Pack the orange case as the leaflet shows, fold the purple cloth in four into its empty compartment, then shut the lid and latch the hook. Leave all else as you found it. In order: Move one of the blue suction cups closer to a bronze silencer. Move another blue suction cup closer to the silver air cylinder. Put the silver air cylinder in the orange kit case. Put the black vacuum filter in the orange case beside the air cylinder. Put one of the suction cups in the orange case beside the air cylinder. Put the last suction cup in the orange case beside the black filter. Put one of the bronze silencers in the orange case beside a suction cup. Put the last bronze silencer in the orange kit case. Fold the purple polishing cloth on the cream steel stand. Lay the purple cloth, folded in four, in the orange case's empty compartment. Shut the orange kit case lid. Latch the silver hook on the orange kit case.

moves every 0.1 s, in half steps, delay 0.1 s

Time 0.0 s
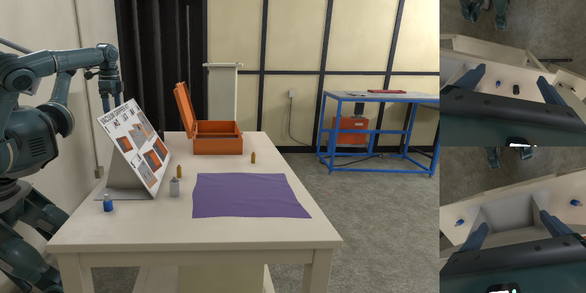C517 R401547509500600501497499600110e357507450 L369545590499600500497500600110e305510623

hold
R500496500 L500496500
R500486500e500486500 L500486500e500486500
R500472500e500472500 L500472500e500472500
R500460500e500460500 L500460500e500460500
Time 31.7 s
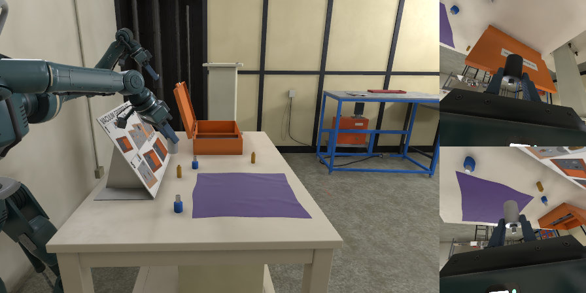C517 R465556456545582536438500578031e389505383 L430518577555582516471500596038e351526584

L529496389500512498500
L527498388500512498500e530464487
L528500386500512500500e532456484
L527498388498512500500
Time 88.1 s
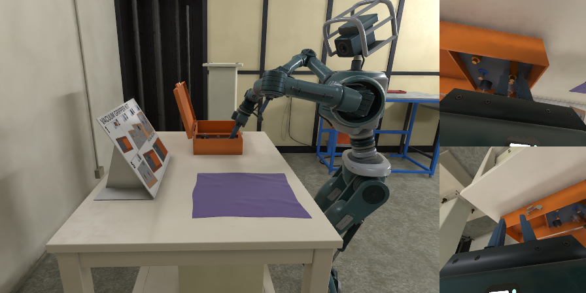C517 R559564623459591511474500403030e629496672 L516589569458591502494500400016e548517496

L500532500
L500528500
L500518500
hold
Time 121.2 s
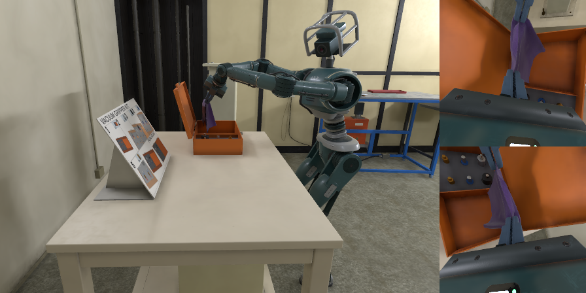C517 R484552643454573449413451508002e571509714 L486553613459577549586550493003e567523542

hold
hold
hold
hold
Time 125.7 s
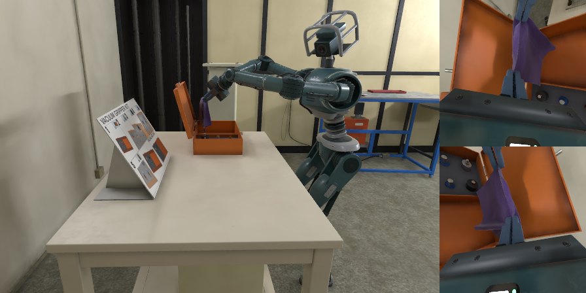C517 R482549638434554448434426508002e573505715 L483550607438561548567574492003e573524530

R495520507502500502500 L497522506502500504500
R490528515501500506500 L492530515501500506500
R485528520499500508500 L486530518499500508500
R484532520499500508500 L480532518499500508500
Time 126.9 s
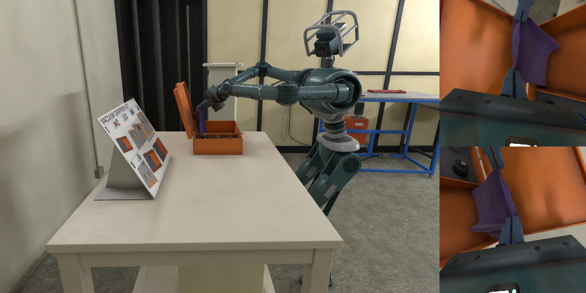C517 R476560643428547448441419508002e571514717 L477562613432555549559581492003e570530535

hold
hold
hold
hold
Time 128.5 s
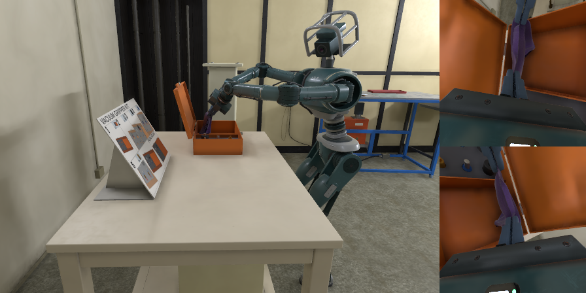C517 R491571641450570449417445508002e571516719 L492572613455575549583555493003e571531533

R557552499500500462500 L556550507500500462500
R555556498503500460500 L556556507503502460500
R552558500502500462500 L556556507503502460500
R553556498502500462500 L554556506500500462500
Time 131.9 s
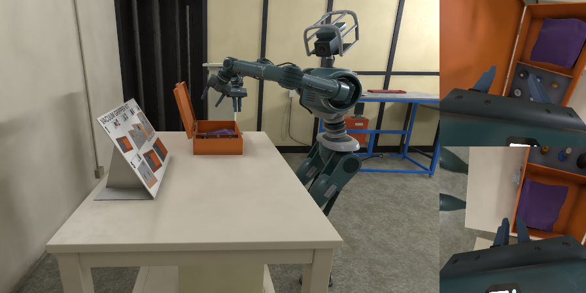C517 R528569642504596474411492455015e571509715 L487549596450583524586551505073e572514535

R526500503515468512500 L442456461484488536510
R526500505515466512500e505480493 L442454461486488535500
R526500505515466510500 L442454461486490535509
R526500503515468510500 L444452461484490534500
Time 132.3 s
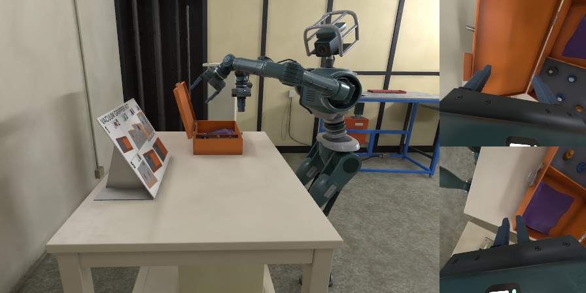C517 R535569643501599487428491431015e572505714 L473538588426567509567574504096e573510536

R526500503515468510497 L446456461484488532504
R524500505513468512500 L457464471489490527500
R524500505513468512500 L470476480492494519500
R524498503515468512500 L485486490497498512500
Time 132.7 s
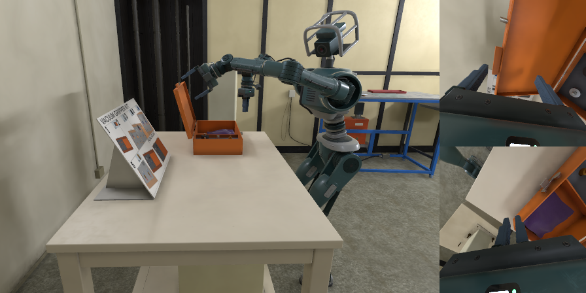C517 R540569644494600497447494416012e573502713 L464531581414552499552586501100e572509538

R524498503515468510500
R520500502511474507500
R514500502509480507503
R508500501505488505500 L500502500
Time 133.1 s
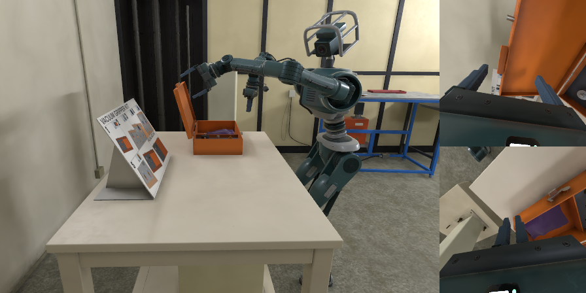C517 R544569644488599503463499407012e573500712 L464530581413550499550587501100e572510538

R504500500502496500495e502492496
hold
hold
hold
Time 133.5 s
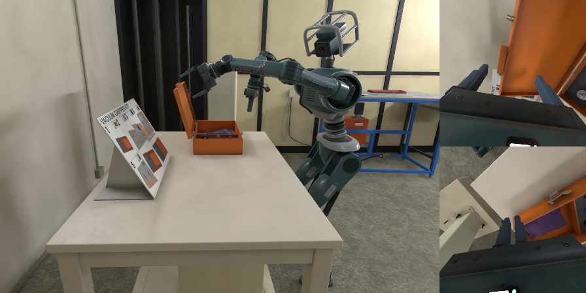C517 R544569644487599505466500406010e574499711 L464530581413550499550587501100e572510537

hold
R498506496499492506500 L490506501
R495512489497484510500 L476514499
R494518485496478514500 L460526499500498500500
R492522481496472518503 L450534500500498500485
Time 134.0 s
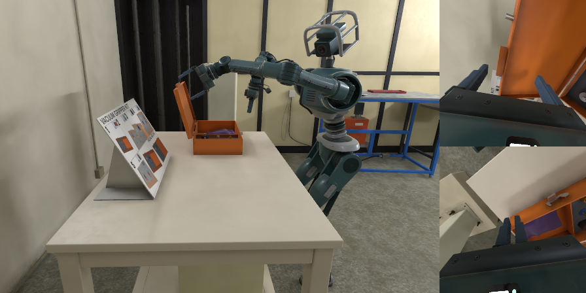C517 R544571642481598502475497403010e573500711 L459533581413550498550587501100e570512541

R490526479496470520503 L462526501500500500500
R490526481496470520503 L486510502500502498465
R492524479496468518495 L522488503502506496500
R492524479496468518500 L554478504505508495461
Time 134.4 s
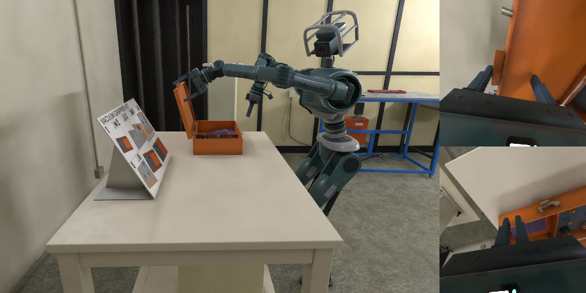C517 R542575639469595495495493400012e572501711 L454536581414550499550586501075e568515546

R492524479496470520500 L584480508507510491500
R492524479496470520500 L600488508507512489469e548474419
R492524479496470520500 L610504509508514487500
R491524477496470518500 L612522509510514487484
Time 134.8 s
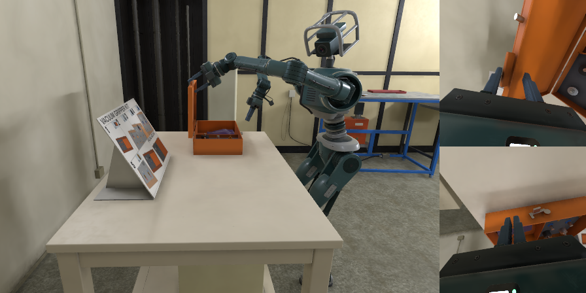C517 R540581634457588483522492403006e571506712 L475529582417554510555584501035e577508528

R491524477496470518500e496516504 L610538509510512487500
R491522477496468520494e496518504 L606546508509512489500
R495522477496468520500e495522507 L602552506509512491500
R496522479494470517500e495528507 L600554506509512493500
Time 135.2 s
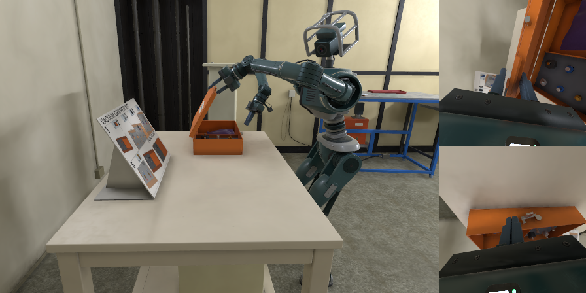C517 R538585629451582472542494409000e570509712 L494537583422559519560580501028e585511517

R494522479494470517500 L594562507509512493500
R494522479496470520500 L588568506509512493500
R496520481496474516500 L580578505511512493500e543534463
R498514486497482512500 L570586504511512493503
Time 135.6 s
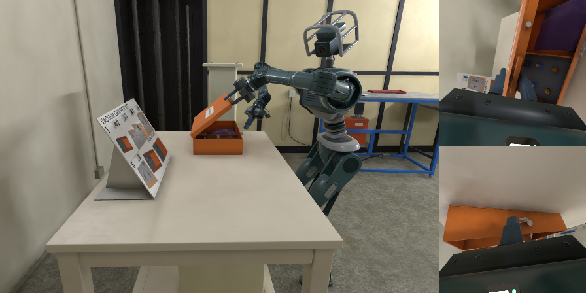C517 R537590625448574458561498421000e569515714 L513550584426561530564577501028e595517506

R499508492499490508500 L560592503509512493500
L550592502509510495503
L536586500508508497500
L524578499508508497500
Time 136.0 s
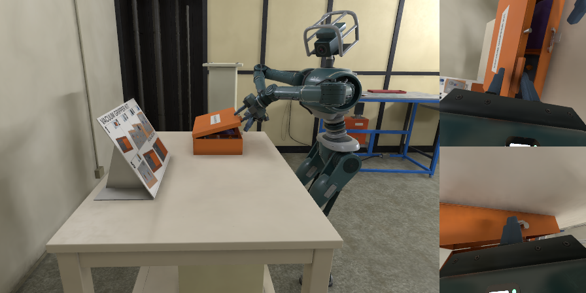C517 R537592623447572454566501425000e569518715 L526571585432561540567574502035e603528499

L516562500506508499500
L510548499504506498505
L506534499e502508498
L504524498
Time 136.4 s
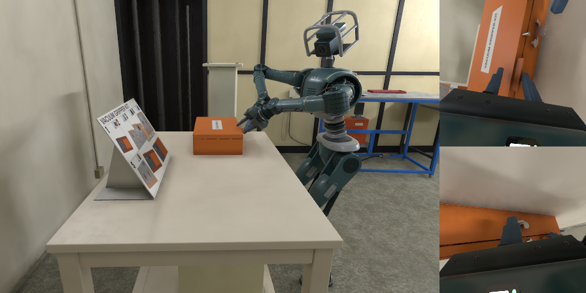C517 R537591623447572454566500425000e569518715 L529582585434560545568573501040e605533498

L504512500
hold
hold
hold
R493508495
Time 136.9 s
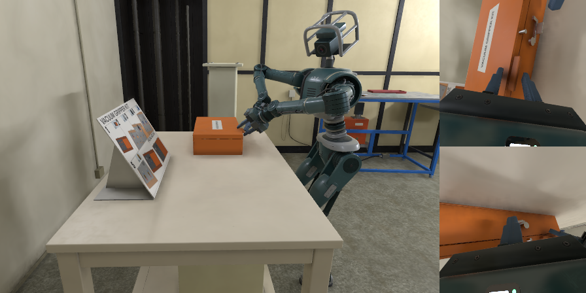C517 R537591623447572454566500425000e569518715 L529583585434560545568574501040e605533498

R485518488
R476528481
R473528477
R478504483
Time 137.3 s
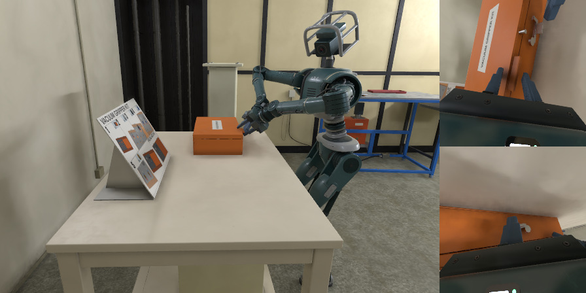C517 R532596620447572455566500425000e566522711 L529583585434560545568574501040e605533498

R489476493
R495454493
R496446483
R495450473e502456480
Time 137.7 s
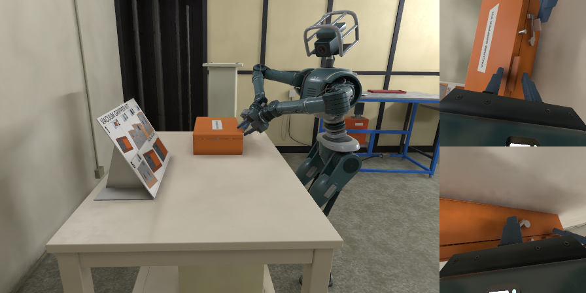C517 R532591619448572455566500425000e566518710 L529583585434560545568574501040e605533498

R496462469
R497474471
R499484478 L500502498
R501490494 L505494495
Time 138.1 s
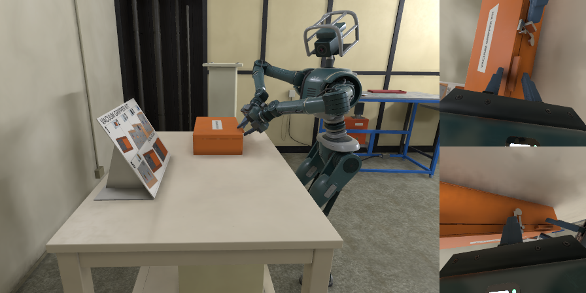C517 R531584613448572455566500425000e566511704 L529583585434560546568573501040e605533498

R505490513498500500512 L512482485500500500509
R510482531 L528464467
R519474545500500500536 L544452453500500500517
R528462552 L553446444
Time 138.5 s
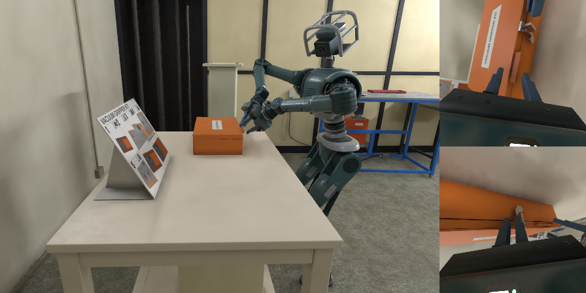C517 R533580618448572454566500425020e569509710 L535577578434560545568573501041e615531494

R534454552500500500539 L551448444500500500519
R532452550 L539462458
R529458544500500500528 L523476475
R521472531 L510488487
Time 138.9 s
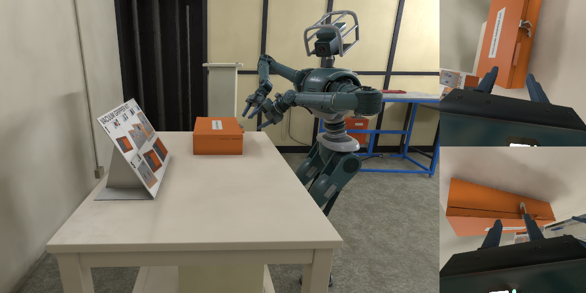C517 R540571627447571454566500425052e576504720 L543569570434560545568574502060e630531490

R512484520
R505492509
hold
hold
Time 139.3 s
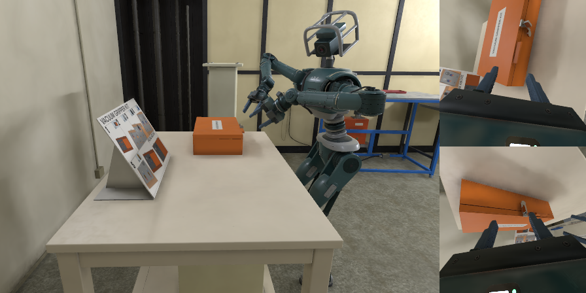C517 R542568631448572454566500425066e581501725 L543568569434560545568573501060e633532490

hold
hold
hold
hold
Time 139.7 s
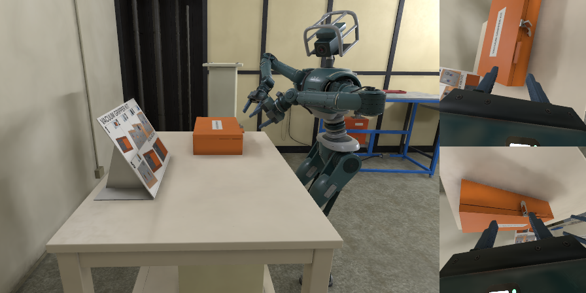C517 R542568631448572454566500425066e581501725 L543568569434560545568573501060e633532490

hold
hold
hold
hold
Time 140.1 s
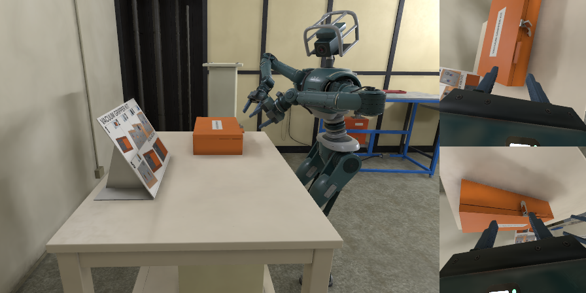C517 R542568631448572454566500425066e581501725 L543568569434560545568573502060e633532490

done
